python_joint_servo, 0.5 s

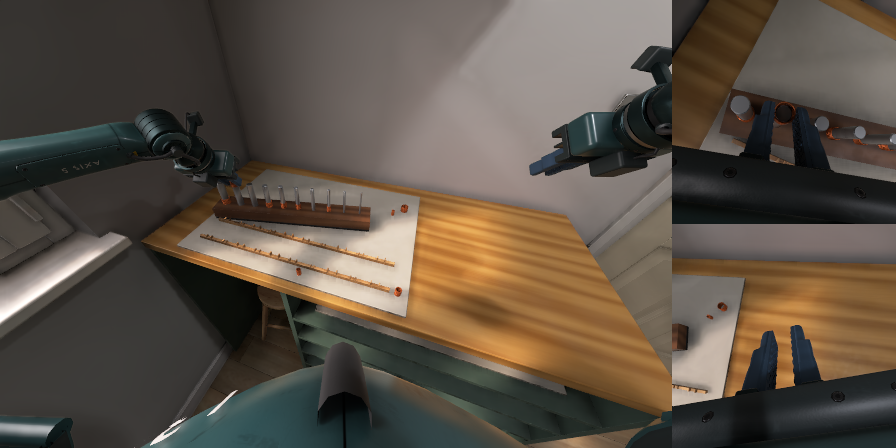R joints 126 79 -102 120 -99 76 42, 472 -349 232, 64 0 -76, 0 -100 0, 15. L joints 101 56 -101 98 -110 58 45, 603 280 119, 62 -5 -78, -8 -100 1, 19. Torso joints 265. Base. Head 1 42. Camera 112 2 418, 74 2 -67, 3 -100 0
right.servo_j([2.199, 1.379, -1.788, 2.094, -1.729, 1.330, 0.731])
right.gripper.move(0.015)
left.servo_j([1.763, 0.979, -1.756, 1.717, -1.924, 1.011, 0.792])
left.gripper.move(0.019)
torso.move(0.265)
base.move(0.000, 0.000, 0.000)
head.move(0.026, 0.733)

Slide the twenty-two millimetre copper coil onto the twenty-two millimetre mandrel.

right.servo_j([2.199, 1.376, -1.788, 2.091, -1.729, 1.330, 0.731])
left.servo_j([1.676, 0.974, -1.779, 1.709, -2.004, 0.939, 0.836])
left.gripper.move(0.000)
